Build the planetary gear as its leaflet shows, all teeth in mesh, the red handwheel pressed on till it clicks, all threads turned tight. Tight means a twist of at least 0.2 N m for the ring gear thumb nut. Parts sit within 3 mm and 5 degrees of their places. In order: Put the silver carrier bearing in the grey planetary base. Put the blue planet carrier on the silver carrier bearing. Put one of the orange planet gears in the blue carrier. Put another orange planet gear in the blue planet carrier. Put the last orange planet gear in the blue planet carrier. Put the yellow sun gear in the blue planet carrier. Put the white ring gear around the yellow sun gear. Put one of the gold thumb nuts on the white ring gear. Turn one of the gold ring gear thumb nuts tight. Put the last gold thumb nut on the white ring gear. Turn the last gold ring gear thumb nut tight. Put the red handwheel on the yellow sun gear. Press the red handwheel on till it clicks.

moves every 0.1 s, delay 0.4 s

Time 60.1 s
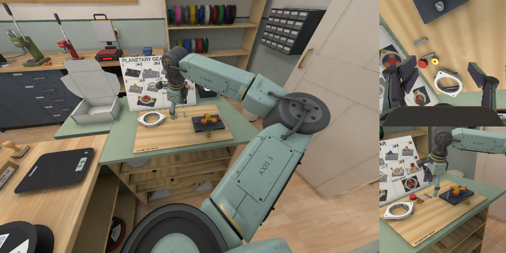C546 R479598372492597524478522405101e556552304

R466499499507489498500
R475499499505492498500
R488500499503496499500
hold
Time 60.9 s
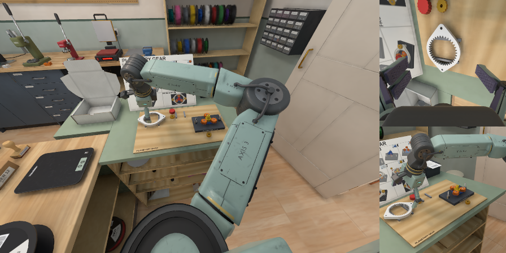C546 R449597370486590540515542411120e542549314

R498506505494499498500
R497510509490500497500
R496513512487501495500
R495514514485500494500
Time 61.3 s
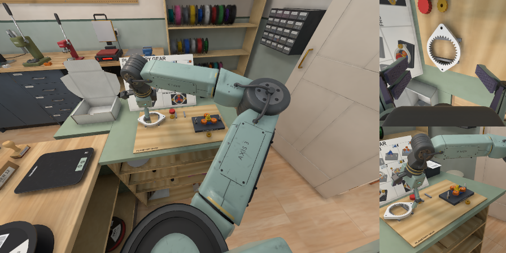C546 R448597370485590541514543411120e542549314

R495514514484500495500
R496516513485500495500
R496520512487500495500
R496525509491500496500
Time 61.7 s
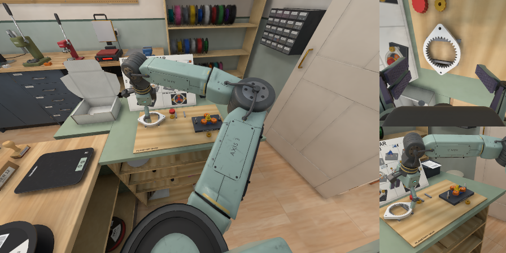C546 R447601374490596528517529406120e535551319

R498528504495500498500
R500526501
R500520500
R500513500
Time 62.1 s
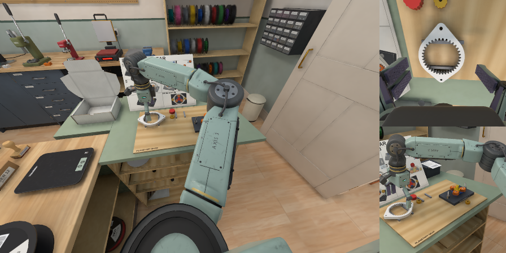C546 R445608380498600504518505402120e521556327

R500505500
R500501500
hold
hold
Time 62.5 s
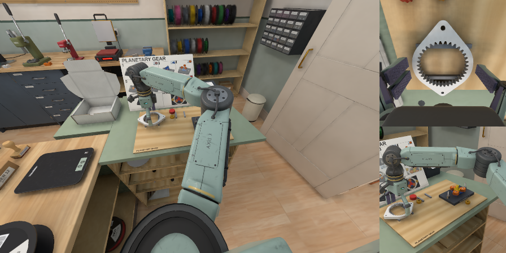C546 R445619381500600499518500402120e518562329

R500500500500500500489
hold
hold
hold
R500500500500500500495
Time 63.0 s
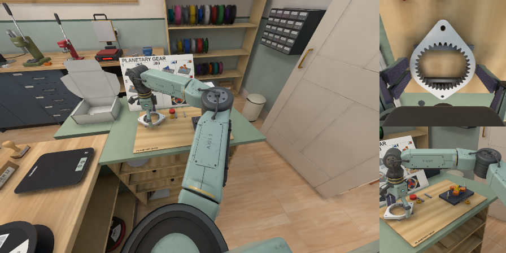C546 R445621381500600500518500402120e519562329

hold
R502493500
R505480500
R518475499
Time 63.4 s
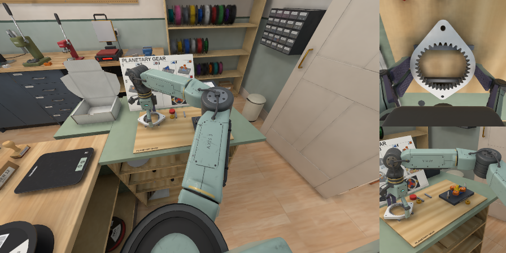C546 R445621381500600500518500402111e519562329

R538483496
R550491495
R554492495
R552492495
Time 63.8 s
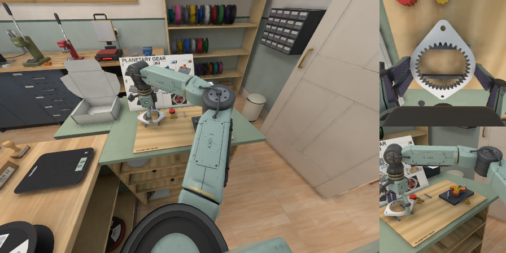C546 R446615381500600500518500402111e519561328

R553493495
R554493495
R552492495
R553492495
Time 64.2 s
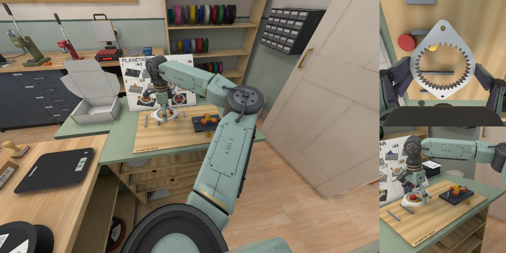C546 R468611379499600501518501402111e535558321

R553493495
R552493495
R554493496500501499500
R544496496500501499504
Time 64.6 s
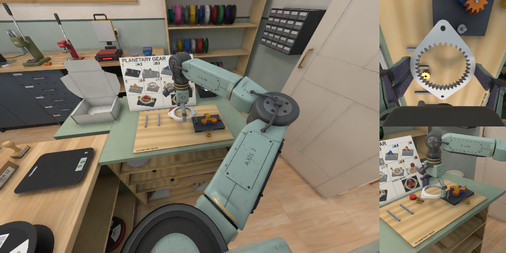C546 R492607377499600500518500402111e550557311

R530502497
R516505499
R509504500
R504502500
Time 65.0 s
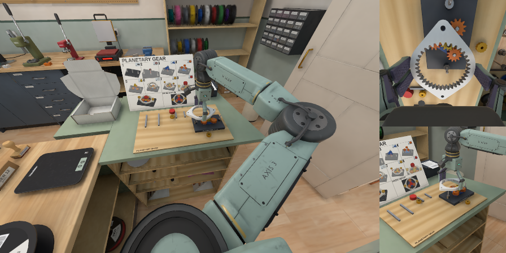C546 R515604375500600500518500402111e561557300

R502501500
hold
hold
hold
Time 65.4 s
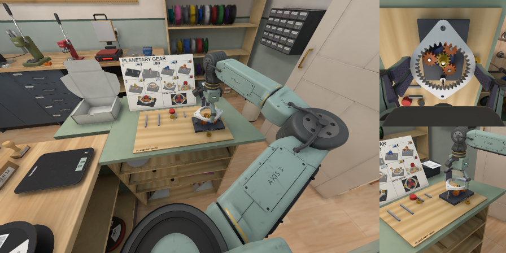C546 R522606375500600500517500402111e564558296

hold
R500505500
R501510499
R501510499
R500508500
R500506500
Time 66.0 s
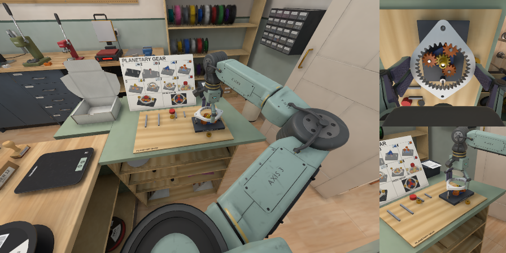C546 R522606375500600500517500402111e565558296

R500505500
R500503500
hold
hold
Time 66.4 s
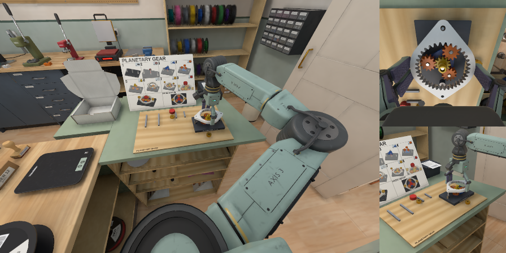C546 R522610374500600500518500402111e565560296

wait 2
R500502500
R500505500
R500506500
R500506500
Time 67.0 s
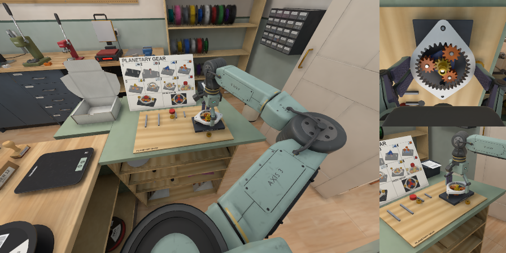C546 R522612374500600500517500402111e566560296

R500507500
R500507500
hold
hold
